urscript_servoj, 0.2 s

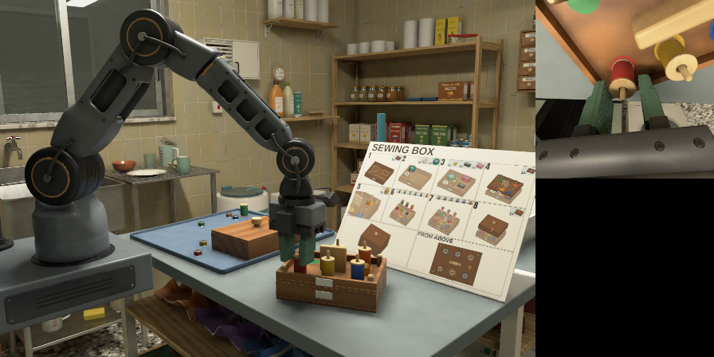R joints 48 32 104 0 44 -61, 364 -338 85, 0 0 -100, 22 -97 0, 32. Torso joints 540. Base. Camera -229 -947 381, 64 75 -17, 76 -65 -2
servoj([0.8380, 0.5555, 1.8208, -0.0032, 0.7683, -1.0618])
rq_move(169)
set_torso([0.540])
set_base([0.000, 0.000, 0.0000])

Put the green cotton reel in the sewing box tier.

servoj([0.8119, 0.4788, 1.8218, -0.0034, 0.8425, -1.0358])
rq_move(170)
